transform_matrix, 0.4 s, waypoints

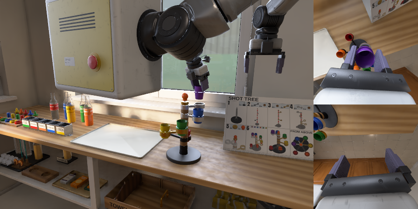R 398 -364 1238, 0 0 -100, 34 -94 0, 94. L 479 -95 1144, 35 -12 -93, -32 -95 0, 46. Base. Camera -432 -508 1294, 78 58 -23, 59 -81 0
right matrix: 0.940 0.341 -0.001 0.398 0.341 -0.940 -0.003 -0.364 -0.002 0.002 -1.000 1.238; gripper: 0.094
left matrix: 0.879 -0.321 0.353 0.479 -0.298 -0.947 -0.118 -0.095 0.372 -0.002 -0.928 1.144; gripper: 0.046
base: 0.000 0.000 0.000

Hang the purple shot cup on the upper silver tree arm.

right matrix: 0.940 0.341 0.000 0.398 0.341 -0.940 -0.002 -0.365 -0.001 0.001 -1.000 1.238
left matrix: 0.878 -0.332 0.345 0.477 -0.309 -0.943 -0.122 -0.099 0.366 0.000 -0.931 1.133; gripper: 0.044
base: 0.000 0.000 -0.001
